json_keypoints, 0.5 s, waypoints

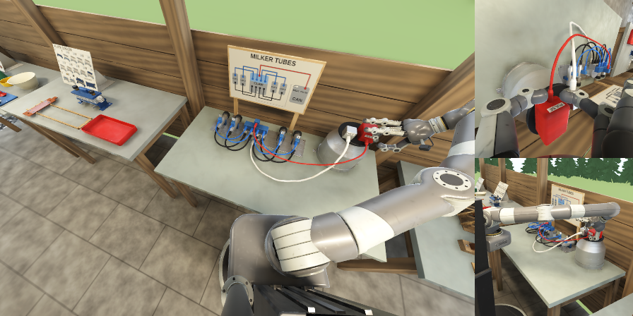R 509 -479 282, 17 58 -80, 27 75 60, 19, tips 0 -22 158, 30 125 157, 0 20 160, -30 124 157. Base. Head 2 56. Camera 10 159 863, 56 2 -83, 3 -100 0
{"arm": {"points": [489.0, -548.7, 377.9, 503.7, -494.0, 270.3, 514.1, -464.6, 293.8], "thumb": [0.0, -22.3, 158.0], "index": [30.3, 124.7, 156.9], "middle": [0.0, 20.0, 160.2], "ring": [-30.3, 124.5, 156.8]}, "base": [0.0, 0.0, 0.000], "head": [0.035, 0.978]}

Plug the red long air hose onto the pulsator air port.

{"arm": {"points": [437.5, -505.8, 430.3, 440.0, -487.1, 305.5, 466.4, -421.8, 340.6], "thumb": [0.0, -41.3, 166.3], "index": [30.3, 125.1, 156.3], "middle": [0.0, 40.9, 169.2], "ring": [-30.3, 123.8, 157.4]}, "base": [0.1, 0.0, 0.000], "head": [0.035, 0.976]}
